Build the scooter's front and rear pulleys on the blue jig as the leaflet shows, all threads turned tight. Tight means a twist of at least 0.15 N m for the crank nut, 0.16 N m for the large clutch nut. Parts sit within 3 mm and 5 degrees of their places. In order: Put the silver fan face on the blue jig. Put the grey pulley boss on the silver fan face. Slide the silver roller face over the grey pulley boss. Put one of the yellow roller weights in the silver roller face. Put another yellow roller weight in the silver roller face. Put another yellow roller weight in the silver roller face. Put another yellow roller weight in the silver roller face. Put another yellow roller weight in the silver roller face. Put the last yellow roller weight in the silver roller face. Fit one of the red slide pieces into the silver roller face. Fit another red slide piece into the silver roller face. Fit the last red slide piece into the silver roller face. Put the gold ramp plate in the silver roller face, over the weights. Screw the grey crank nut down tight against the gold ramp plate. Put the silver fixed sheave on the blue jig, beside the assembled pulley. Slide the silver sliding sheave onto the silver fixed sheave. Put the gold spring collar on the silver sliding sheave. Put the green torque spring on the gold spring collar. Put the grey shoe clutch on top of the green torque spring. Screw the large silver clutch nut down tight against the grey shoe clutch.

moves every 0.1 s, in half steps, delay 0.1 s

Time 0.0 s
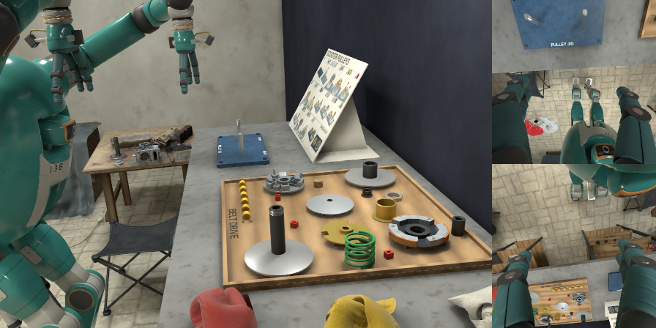C520 R396543508500600500506500600126t500425646i512574647m488574647e396504435 L454554574500600501493501400126t500575645i512426647m488426647e418509638

hold
R499492501e509504503 L500490500e503506503
R497474500500500497500e519502509 L497470500500500497500e506506500
R496458499e514490511 L496452502e504492496
R494450500500500497500e503478511 L497444500500500497500e495480490
R497454500e497478511 L497454500e493480487
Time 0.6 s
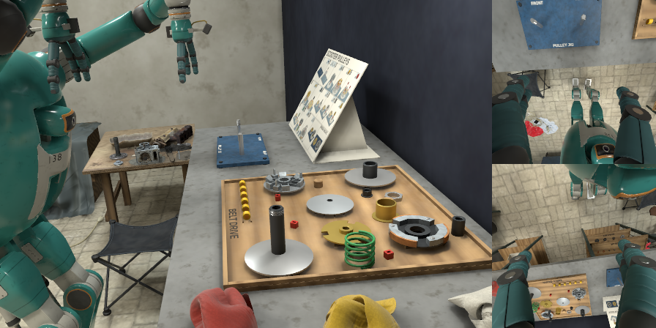C520 R396535508502600500506499600126t500425646i512574647m488574647e398503437 L453545574502600501493501400126t500575645i512426647m488426647e418509637

R503462500e490480507 L500464500e488478486
R506480500500500503500e495494506 L504486501500500503500e491492486
R507500498500500506500e506514505 L506510500500500506500e503514489
R507506498e510516504 L506516500e507518493
hold
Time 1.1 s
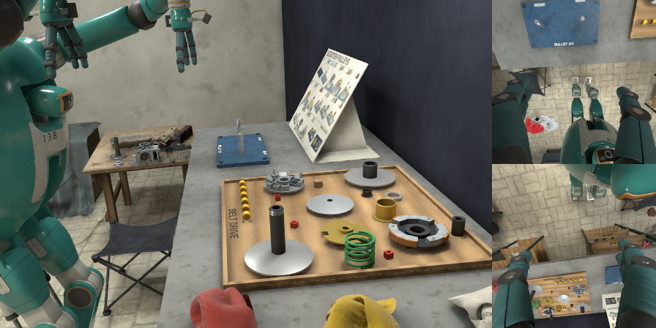C520 R396529508500600501506499600126t500425646i512574647m488574647e397501439 L454541574499600501493501400126t500575645i512426647m488426647e416506634

hold
hold
hold
B500498503
B501495510
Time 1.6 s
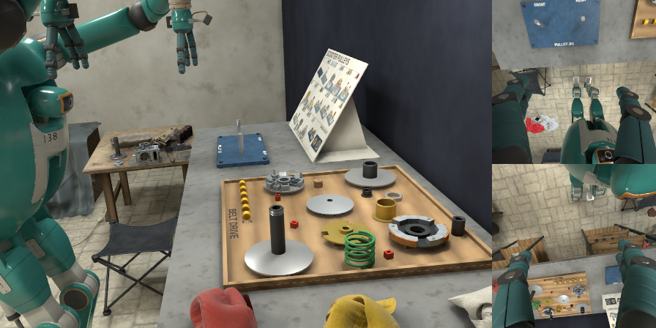C520 R396529508500600501506499600126t500425646i512574647m488574647e398501439 L454540574500600501493501400126t500575645i512426647m488426647e417507634

B502491517
B503487523
B505483530
B506480536
L501500499 B506478542
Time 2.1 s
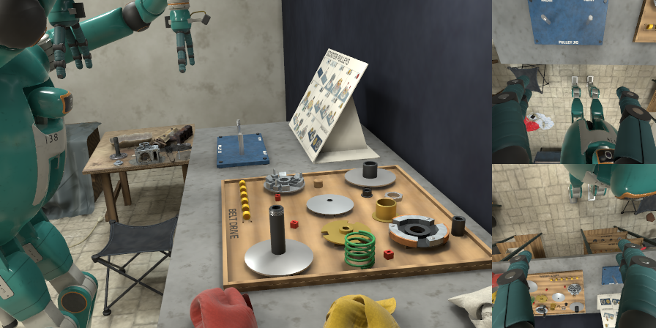C520 R401529507500600500497500600126t500425646i512574647m488574647e407501438 L452540578500600501502501400126t500575645i512426647m488426647e411507634

B506475547
B507472552
B509470556
B510468560
B510466563
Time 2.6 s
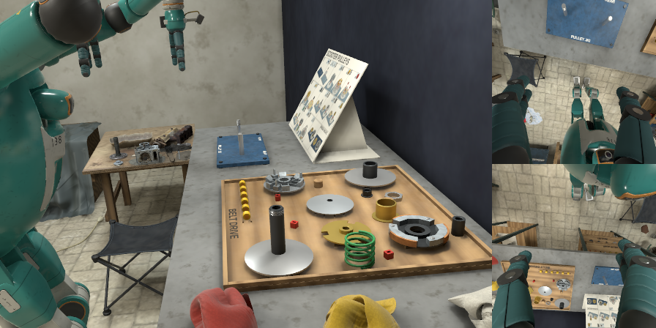C520 R411529506500600501477499597126t500425646i512574647m488574647e429501440 L447540586500600501521501402126t500575645i512426647m488426647e397507633

B510465565
B510464567
R500500500 B510463569
B511463570
B511463569
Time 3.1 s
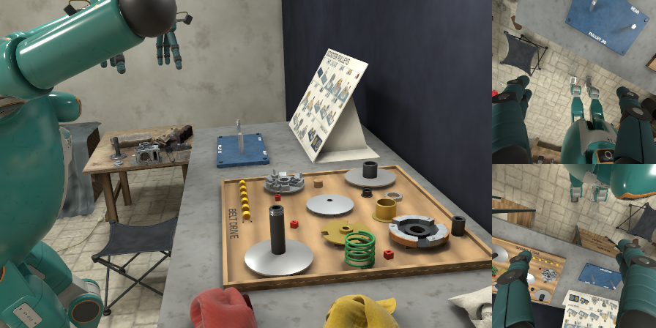C520 R424529508500600501453499588126t500425646i512574647m488574647e458501449 L439540595500600500546501411126t500575645i512426647m488426647e378507627

B511463568
B511464567
B510465565
B509467561
B509469558
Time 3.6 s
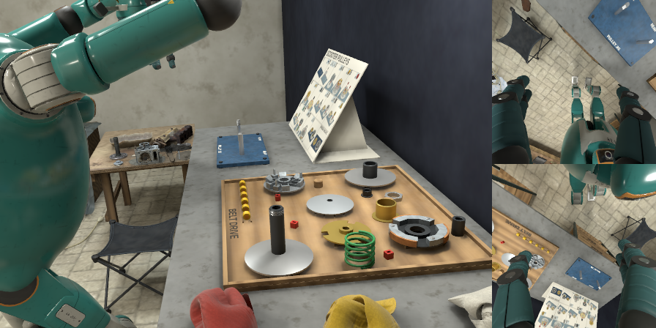C520 R436529513500600500432499573126t500425646i512574647m488574647e485501465 L429540601499600500567501426126t500575645i512426647m488426647e361507617

B508471554
B507473550
B507476544
B506479539
B505482533
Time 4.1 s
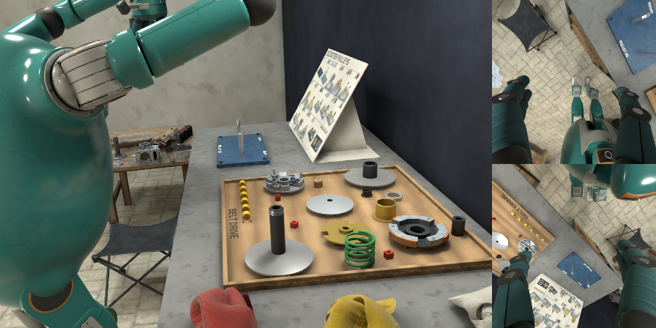C520 R445529519500600500419499559126t500425646i512574647m488574647e502501482 L420540604499600500580501440126t500575645i512426647m488426647e350507606

B503486527
B502489521
B502493514
B501496507
hold
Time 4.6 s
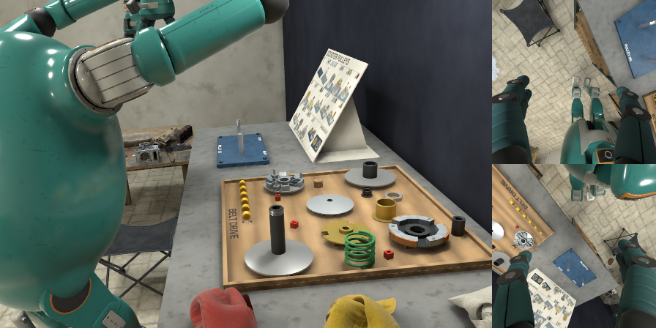C520 R447529523500600500414499552126t500425646i512574647m488574647e509501492 L416540604499600500585501447126t500575645i512426647m488426647e346507600

hold
hold
hold
hold
hold
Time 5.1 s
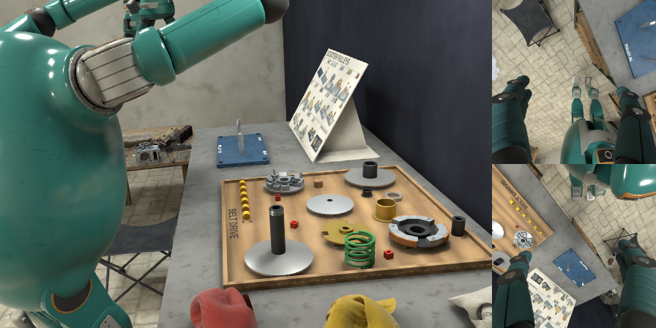C520 R447529523500600500414499552126t500425646i512574647m488574647e509501492 L416540604499600500585501447126t500575645i512426647m488426647e346507600

hold
R500502503503502503500
R500504508504504504500
R502506513506504505500e507500484
R500508517509506508500e509500479
R503508520513508510500e515504470
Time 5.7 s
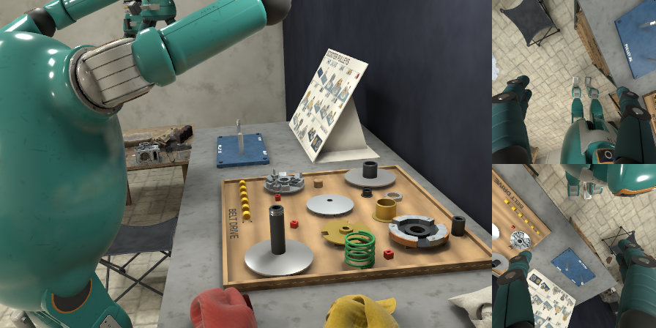C520 R447530524497600503416496554126t500425646i512574647m488574647e510502490 L416540604499600500585501447126t500575645i512426647m488426647e346507600

R505510524514510511500e516508468
R508508529519510512500e514504461
R512510534520512514500e516508457
R515508536523512514500e516506451
R521506539527512512500e513504446
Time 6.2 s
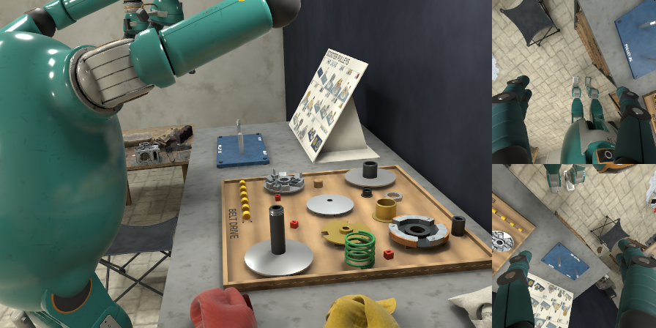C520 R449532532487597519423478559126t500425646i512574647m488574647e514503481 L416540604499600500585501447126t500575645i512426647m488426647e346507600

R527504542529512511500e514506442
R532500542531512510500e510504437
R538500541534512508500e509506432
R544494541537510505500e505502428
R551490537540508502500e499500422
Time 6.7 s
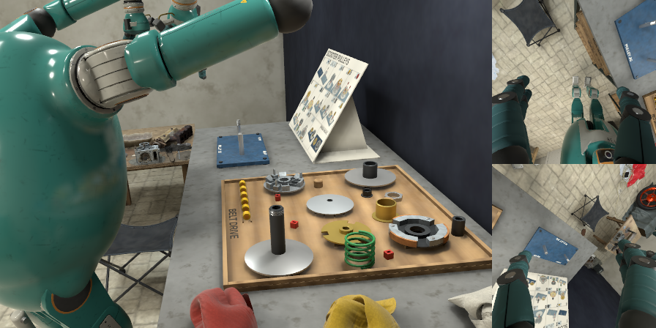C520 R457533544481586547433454558126t500425646i512574647m488574647e517505465 L416540605499600500585501447126t500575645i512426647m488426647e346507600

R556486531541508500500e495504421
R559482525542508496500e489500418
R558478517542504490500e484494418
R555474508542502488500e479494417
R548466510545496482500e477492428
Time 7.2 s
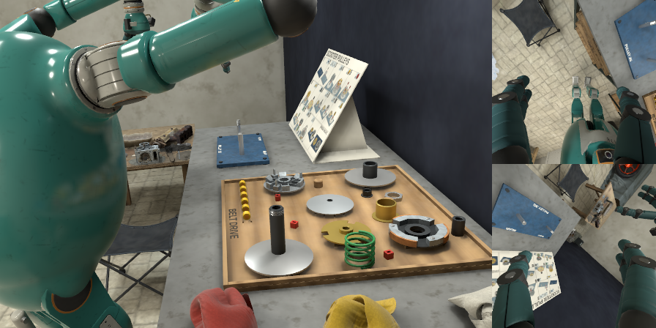C520 R472528553487562577434436540126t500425646i512574647m488574647e515505443 L416541604499600500585501447126t500575645i512426647m488426647e346507600

R532458519546488475500e483494454
R509452528549478469500
R489452529551470463500
R475460518548464460500
R463470507546460458500
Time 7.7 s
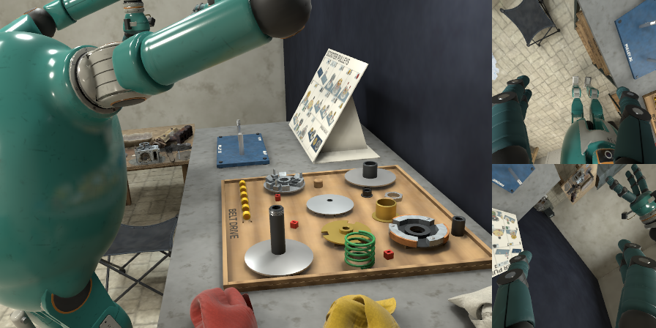C520 R478516559484525595416446500126t500425646i512574647m488574647e512504432 L416540605499600500585501447126t500575645i512426647m488426647e346507600

R463478498543462452500
R480484489539468444500
R502490480538474434500
R515500473535476428500
R522516468529478426500
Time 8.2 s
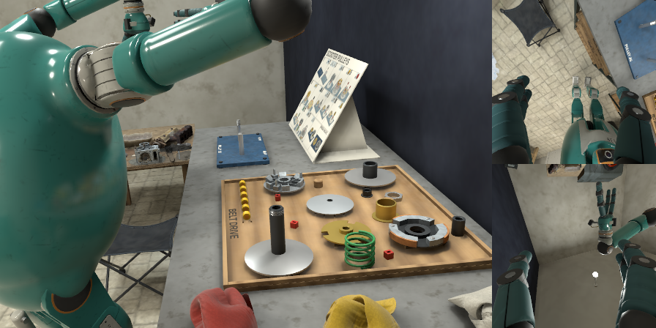C520 R471510557458503591409501458126t500425646i512574647m488574647e511505430 L416540605499600500585501447126t500575645i512426647m488426647e346507600

R525532465525480424500
R526546461519478424500
R530558457512476426500
R537568452505476428500
R544576448498476429500
